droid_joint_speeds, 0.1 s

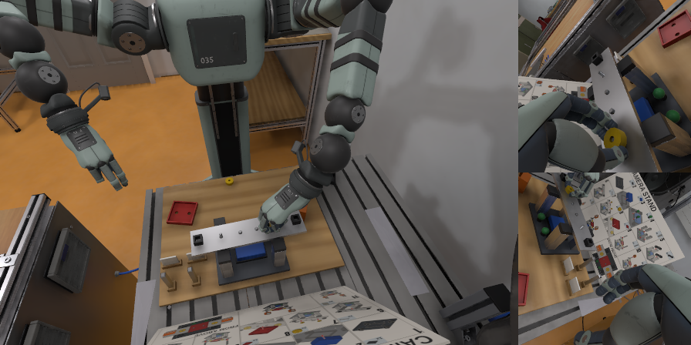R joints 161 64 22 128 41 -5 -64, 436 -265 223, 0 -1 -100, 86 51 -1, 44, tips 12 11 105, 20 68 106, 6 68 105, -8 34 55. L joints 118 12 26 81 -7 -28 -68, 566 52 135, -1 0 -100, -32 95 0, 17, tips 13 -25 104, 20 -55 105, 5 -53 105, -8 -35 48. Torso joints 745. Base. Camera 844 -40 635, -65 13 -75, 20 98 0

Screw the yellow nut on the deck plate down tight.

[0.01, 0.00, 0.00, 0.01, 0.00, 0.00, 0.00, 0.45, 0.000, 0.000, 0.000, 0.000, 0.000, 0.000, 0.000, 0.000, 0.000, 0.000, 0.000, 0.000, -0.70, -0.36, -0.01, -1.60, -0.77, -2.06, -1.00, 0.98, -0.010, 0.032, 0.003, 0.008, -0.011, 0.000, -0.002, -0.020, 0.000, 0.000, 0.000, 0.000, 0.000, 0.000, 0.000, 0.00]
